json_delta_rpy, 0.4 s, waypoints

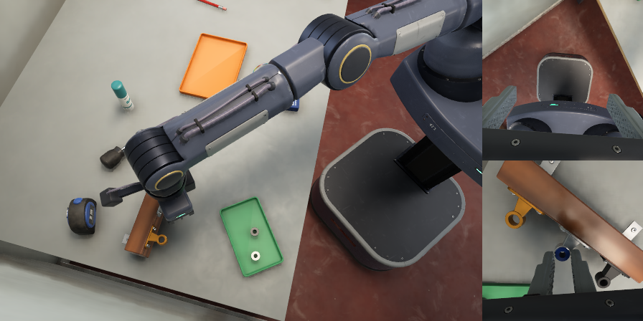R 717 -276 72, 5 -1 -100, -18 -98 0, 20. L 375 44 390, 0 0 -100, 0 -100 0, 110. Camera 731 -62 743, -24 -29 -93, -79 61 2

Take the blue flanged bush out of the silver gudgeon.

{"right": {"position": {"x": -0.4, "y": -0.3, "z": -0.9}, "rotation": {"roll": 0.0, "pitch": 0.1, "yaw": 0.0}, "grip": 0.15}, "left": {"position": {"x": 0.0, "y": -0.1, "z": 0.1}}}
